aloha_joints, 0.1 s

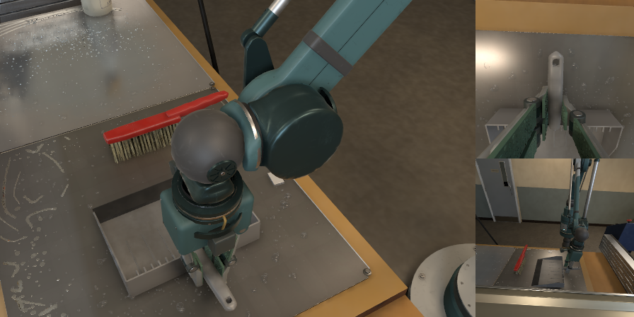R joints -42 48 135 -8 89 -94, 748 592 40, 10 -9 -99, 69 72 0, 20. Torso joints 179. Camera 561 999 714, 22 -69 -69, -96 -30 -1
[-0.734, 0.835, 2.358, -0.136, 1.558, -1.639, 0.12, 0.179]

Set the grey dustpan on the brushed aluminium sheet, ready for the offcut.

[-0.734, 0.804, 2.322, -0.136, 1.560, -1.630, 0.01, 0.179]
